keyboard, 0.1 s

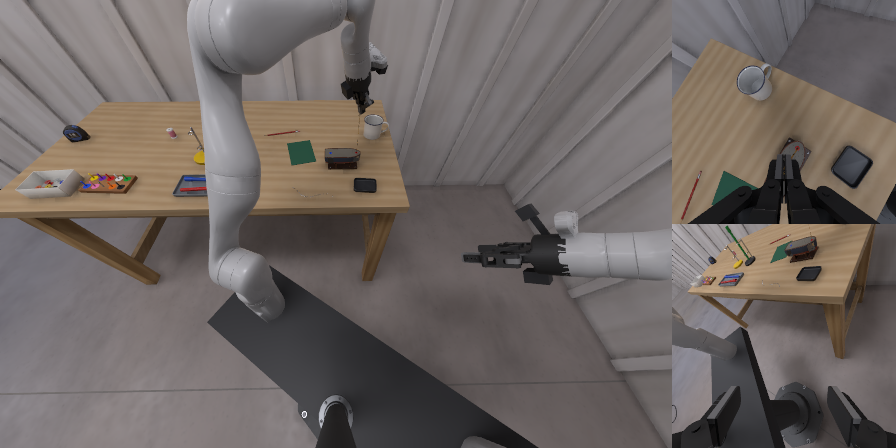R 318 452 238, -60 70 39, 78 43 45, 85. L 87 398 771, 18 92 35, 52 21 -83, 1. Camera 1496, 0 82 58, 100 0 0

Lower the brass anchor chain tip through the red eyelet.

L> f5 x1
